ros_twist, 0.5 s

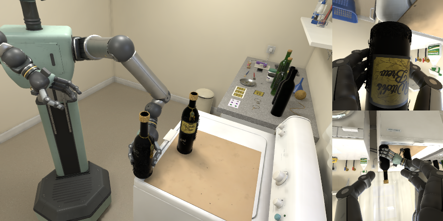R 414 123 285, 41 67 -62, -85 52 0, 54, tips 0 -36 145, 23 58 147, 0 36 147, -23 58 147. L 615 383 99, 79 -38 -48, 44 90 1, 66, tips 0 45 145, 23 -41 147, 0 -39 146, -23 -35 147. Camera 1198 233 731, -78 31 -54, 31 95 8

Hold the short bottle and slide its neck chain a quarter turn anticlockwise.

right_twist: {linear: {x: -0.016, y: 0.090, z: 0.025}, angular: {x: -0.01, y: 0.00, z: -0.39}}
right_gripper: {position: 0.054}
right_thumb: {thumb_x: 0.000, thumb_y: 0.000, thumb_z: 0.000}
right_index: {index_x: 0.000, index_y: 0.000, index_z: 0.000}
right_middle: {middle_x: 0.000, middle_y: 0.000, middle_z: 0.000}
right_ring: {ring_x: 0.000, ring_y: 0.000, ring_z: 0.000}
left_twist: {linear: {x: -0.155, y: -0.149, z: -0.002}, angular: {x: 0.00, y: 0.01, z: -0.55}}
left_gripper: {position: 0.051}
left_thumb: {thumb_x: 0.000, thumb_y: 0.000, thumb_z: 0.000}
left_index: {index_x: 0.000, index_y: 0.000, index_z: 0.000}
left_middle: {middle_x: 0.000, middle_y: 0.000, middle_z: 0.000}
left_ring: {ring_x: 0.000, ring_y: 0.000, ring_z: 0.000}
